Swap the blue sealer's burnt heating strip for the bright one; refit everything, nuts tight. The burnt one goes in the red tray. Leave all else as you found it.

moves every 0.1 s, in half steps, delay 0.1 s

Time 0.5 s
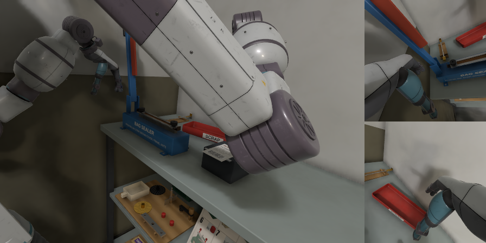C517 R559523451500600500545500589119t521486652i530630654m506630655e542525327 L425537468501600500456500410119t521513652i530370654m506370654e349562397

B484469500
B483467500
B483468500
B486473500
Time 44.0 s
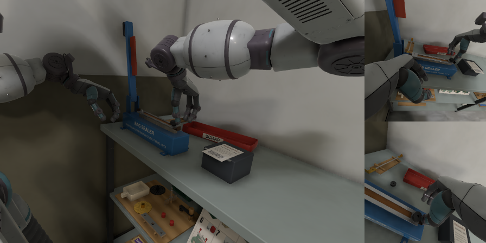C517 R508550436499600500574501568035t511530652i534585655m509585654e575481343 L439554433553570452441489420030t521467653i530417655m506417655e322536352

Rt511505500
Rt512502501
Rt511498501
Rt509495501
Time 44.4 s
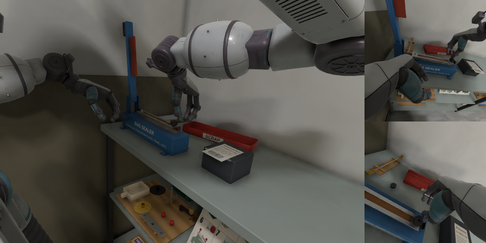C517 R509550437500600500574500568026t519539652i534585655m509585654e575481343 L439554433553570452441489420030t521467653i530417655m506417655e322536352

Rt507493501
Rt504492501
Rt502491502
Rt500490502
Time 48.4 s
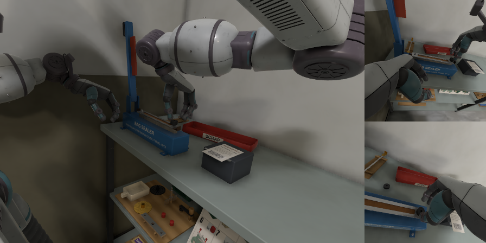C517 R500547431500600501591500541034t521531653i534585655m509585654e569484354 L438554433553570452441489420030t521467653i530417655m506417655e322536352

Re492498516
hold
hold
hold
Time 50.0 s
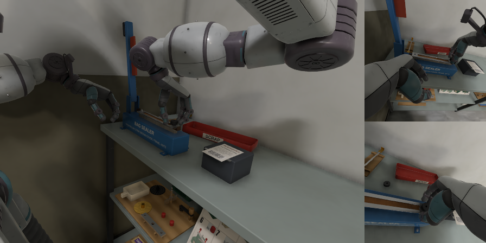C517 R499552431500600500592500539032t521531653i534584655m509584654e568480358 L438554433553570452441489420030t521467653i530417655m506417655e322536352

Rt500508500i500491500m500492500
Rt500510500i500495500m500495500
Rt500503500i500495500m500500499
Rt500499500i500499500m500498499
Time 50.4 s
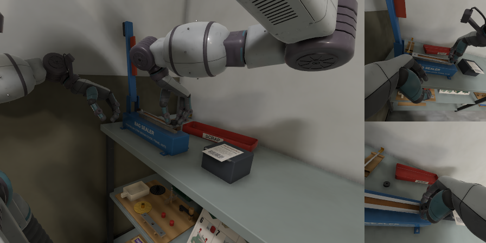C517 R499552431500600500592500539021t521538653i534578655m509581655e568480358 L438554433553570452441489420030t521467653i530417655m506417655e322536352

Rt500504498i499497499m500495498
Rt501509497i499495498m499492498
hold
Rt501510498i499495499
R499500498500494500500t500507498i499496499m500495498
R499500498500462500500t500509498m500494498
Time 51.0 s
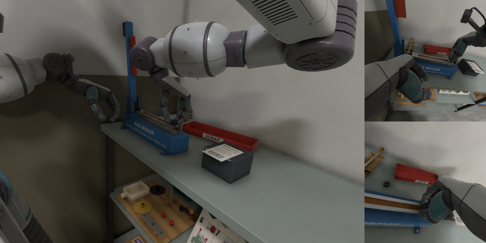C517 R499552431500600500592500540018t522539653i533576654m509579654e568480358 L438554433553570452441489420030t521467653i530417655m506417655e322536352

R500500500500426500500t500508498e547438452
R502500499501404502500t500507498e558420434
R502500499500398503500t500509498
R502500499500398503500t501511497i500496499m500494498e548424421
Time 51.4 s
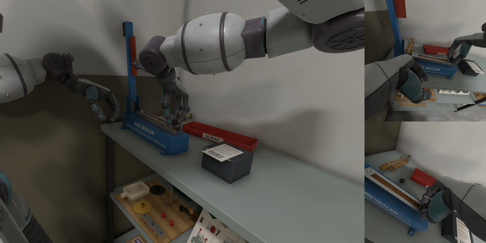C517 R499552431501600499547500588018t522538653i533575654m509578654e577467347 L438554433553570452441489420030t521467653i530417655m506417655e322536352

R500500500500398503500t500513497e540418430
R501500502501398504500m500494498e529410448
R501500502501400504500
R501500502501408504500e499384508
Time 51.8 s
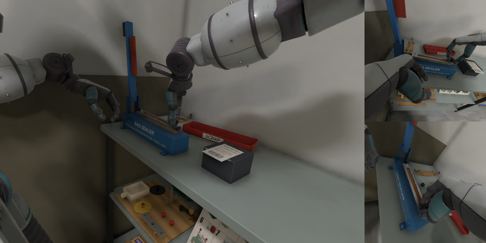C517 R499552430501600500487501599017t521538653i534574654m509578654e583449338 L438554433553570452441489420030t521467653i530417655m506417655e322536352

R501502504500416503500
R501500504500432503500
R502500506500456503500e461404557
R499500506500474503500
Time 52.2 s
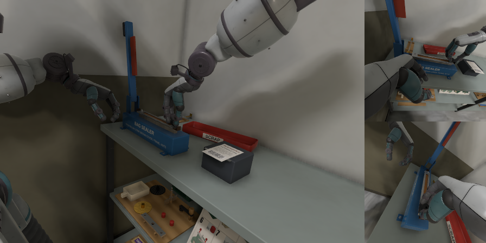C517 R499552430501600500444500583018t522537653i534574654m509577654e577425347 L438554433553570452441489420030t521467653i530417655m506417655e322536352

R499500506498482501500 L500500500
R499500506500484500500
R499502506500484500500
R499502506500484500500
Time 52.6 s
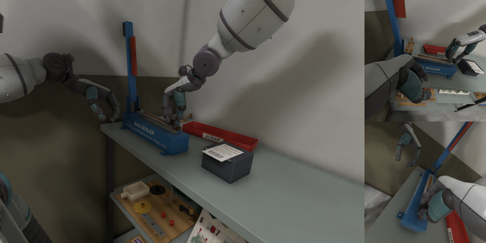C517 R499552430500600500433500574018t522537653i534574654m509577654e571416354 L438554433553570452441489420030t521467653i530417655m506417655e322536352

R499500506500484500500
R500500507500484500500
R499500508500484500500t498513496i499498499e462468539
R499500508500484500500e473480528
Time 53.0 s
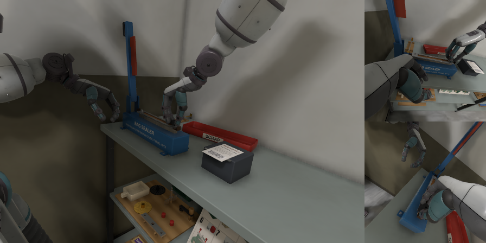C517 R499552430500600501425500567018t523537653i533574654m509576654e563407362 L438554433553570452441489420030t521467653i530417655m506417655e322536352

R499502506498482501500e483492518
R500500507498480501500
R500500507500464500500e483498520
R498502507500448500500e480504527
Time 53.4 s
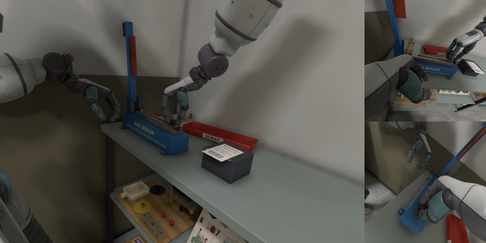C517 R499552430500600500416500555018t522537653i533574654m509577654e560405366 L439554433553570452441490420030t521467653i530417655m506417655e322536352

R499502506500440500500e481510532
R498500507500426500500e487526530
R495502506500414500500t497514496i500499500e504554522
R498498507499434498500e510550510
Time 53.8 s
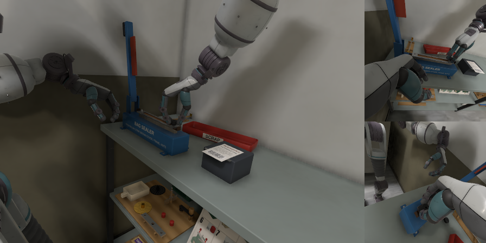C517 R499551430500600501400500507018t522537653i533574654m509576654e559410370 L439554433553570452441490420030t521467653i530417655m506417655e322536352

R498498507497468500500
R496494505e504512499
hold
hold
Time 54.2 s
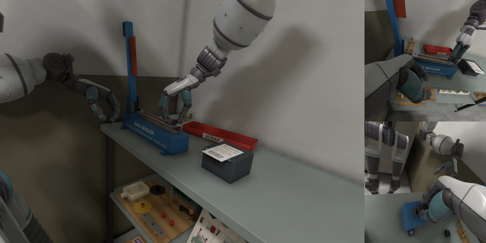C517 R500551430500600500400500493018t520538653i534575654m509578655e560414370 L438554433553570452441490420030t521467653i530417655m506417655e322536352

hold
hold
R497496502
R498492504e510504490
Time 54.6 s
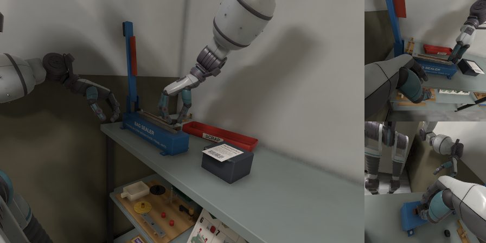C517 R500550430500600500400500493018t519538653i534575654m509579655e560414370 L438554433553570452441489420030t521467653i530417655m506417655e322536352

R501484512500506500500e518510481
R510482520500512500500t501510497e525516476
R523484538500522500500e528522474
R533490550501528502500e531536472
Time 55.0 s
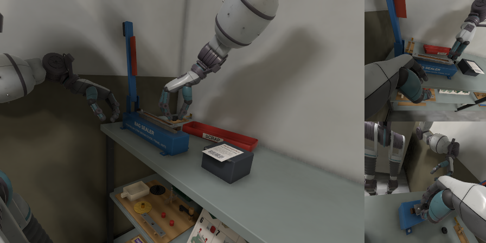C517 R501547434500600500400500501018t519539652i534575654m509579655e564417366 L438554433553570452441489420030t521467653i530417655m506417655e322536352

R540496563501534502500e531544474
R543498567502538499500e520534483
R541508564500540500500t501509498e512530493
R537512562502538499500t502511497m500492497e509530496
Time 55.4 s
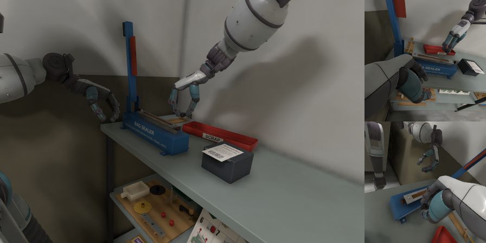C517 R510547447500600499404500526018t520539652i534575654m509579655e568424363 L439554433553570452441489420030t521467653i530417655m506417655e322536352

R528538547502538499500t502512497i499497499e506538501
R517562530502536499500
R509584516503534500500t501513497i499496499m499491497e505554504
R502598503503532500500e505566504
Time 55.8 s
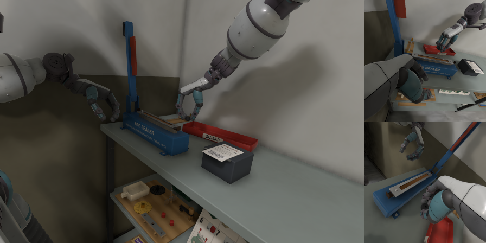C517 R514560455500600499415500552018t521539653i533576654m509579655e569433364 L438554433553570452441489420030t521467653i530417655m506417655e322536352

R499592498502524499500e507568500
R500568500502516499500e503550500
R498552497e501542502
R496536498502504499500t501511497i500497499m500493497e500528503
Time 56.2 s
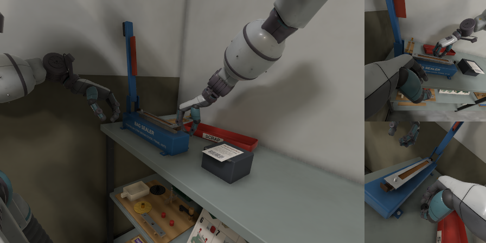C517 R514573454500600499420500560018t521539653i533576654m509578655e570445364 L438554433553570452441489420030t521467653i530417655m506417655e322536352

R497522500t501509498i500498500e497516502
R499516498e497512502
R500508500e498506501
Rt500507498i500498499m500495498e500504500
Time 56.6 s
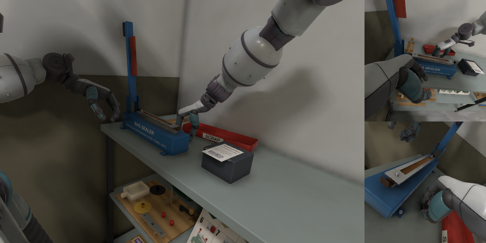C517 R514576455500600500421500561018t521538653i534576655m509578654e570447364 L438554433553570452441489420030t521467653i530417655m506417655e322536352

Rt500502500i500499500m500499500
Rt500500499i500501500m500501501
Rt500500499m500501500
Rt500500499i500502500m500501500
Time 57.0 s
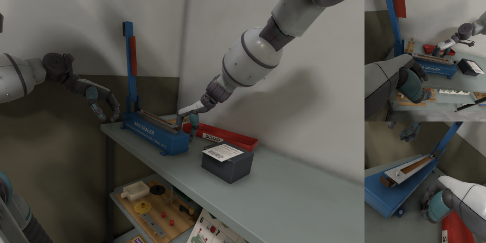C517 R514576455500600500421500561021t521536653i534576655m509579655e570447364 L438554433553570452441489420030t521467653i530417655m506417655e322536352

Rt500499500i500502500m500501500
Rt500497501i500504500m500504500
Rt500493501i500508500m500507500
Rt500495501m500505500
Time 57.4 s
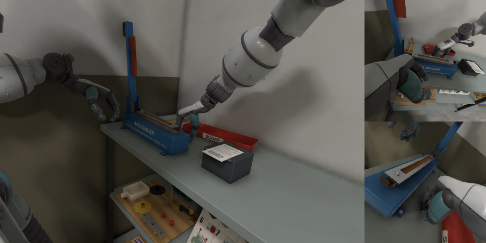C517 R514576455500600500421500561028t521533653i534581655m509583655e570447364 L438554433553570452441489420030t521467653i530417655m506417655e322536352

Rt500497500
hold
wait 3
R500492500
R500482500t501499500i500501500m500501500
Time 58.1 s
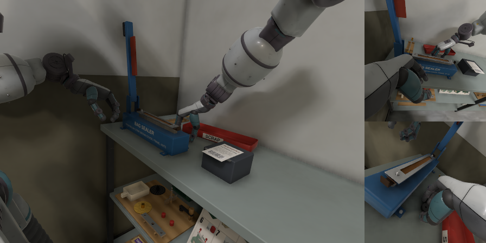C517 R514576455500600500421500561035t521531653i534585655m509586655e570447364 L438554433553570452441489420030t521467653i530417655m506417655e322536352

R502462499500504500500t501496500i500504500m500504500
R500444497500510500500t500494500i500506500m500506500
R500418500500520500500t500495500
R498404501500528500500
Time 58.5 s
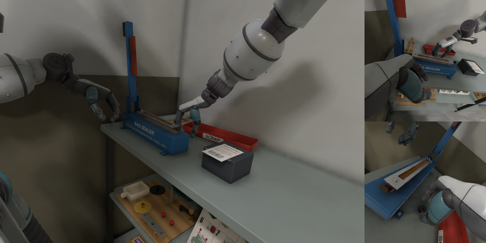C517 R514568454501600500424500565043t521526653i534590655m509590655e569435364 L439554433553570452441489420030t521467653i530417655m506417655e322536352

R496404501500534500500
R492416499500536500500
R483444498500538500500
R479468498501538502500
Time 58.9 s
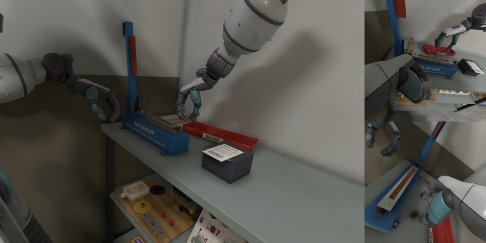C517 R513549454500600501441500581046t521525653i534591655m509592655e561409366 L438554433553570452441489420030t521467653i530417655m506417655e322536352

R476488498501532502500e450446533
R483496498500526500500e467470522
R486500498499522498500e473480520
R485502496499524498500e473484520
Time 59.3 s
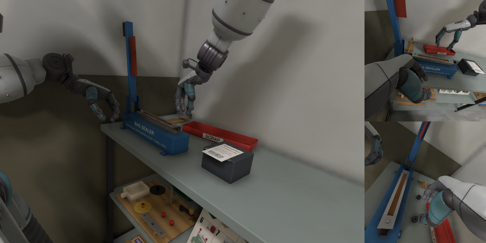C517 R509547454500600501460499592046t521525653i534591655m509592655e553402372 L438554433553570452441489420030t521467653i530417655m506417655e322536352

R478500497500530500500e470482523
R470498497502536499500e468484524
R466502495500538500500e472494523
R468500497502540499500e477498522
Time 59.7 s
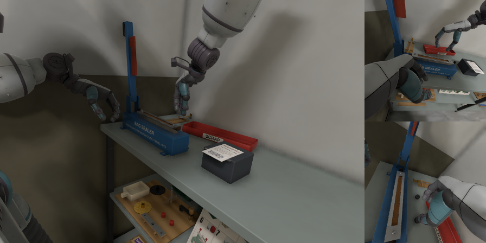C517 R503547453500600501485499599046t521525653i534591655m509592655e548399376 L438554433553570452441489420030t521467653i530417655m506417655e322536352

R470500497502540499500e484506519
R468504494500538500500e493518518
R470498497500538500500e500522513
R470500497500540500500e504532512
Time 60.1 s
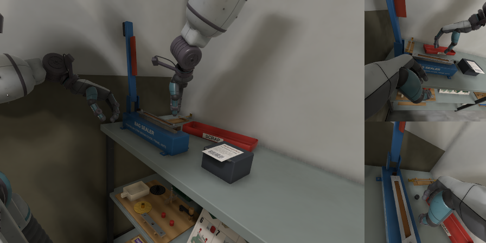C517 R498547453500600501509499600046t521525653i534591655m509592655e546401379 L438554433553570452441489420030t521467653i530417655m506417655e322536352

R468504497500540500500e508544514
R468498497502538499500e510548513
R468502494502538499500e511558514
R469502496502538499500e512564516
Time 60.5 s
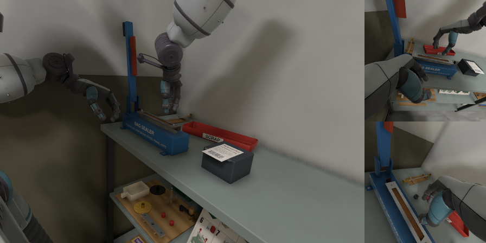C517 R491547452500600501539499592046t521525653i534591655m509592655e548411382 L438554433553570452441489420030t521467653i530417655m506417655e322536352

R469500498500540500500e508568517
R469502498500540500500e504574519
R469500498502538499500e502576519
R470506497499536498500e500580517
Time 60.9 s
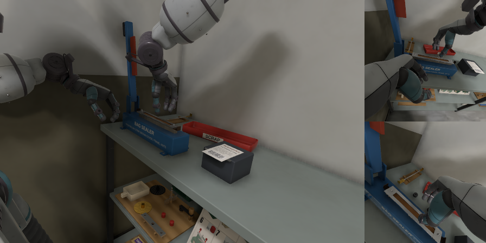C517 R486547451501600502561498579046t521525653i534591655m509592655e550425385 L438554433553570452441489420030t521467653i530417655m506417655e322536352

R476514498500530500500e501586514
R483520500500522500500e503580508
R490524500500512500500e506568501
R497516500e503544498
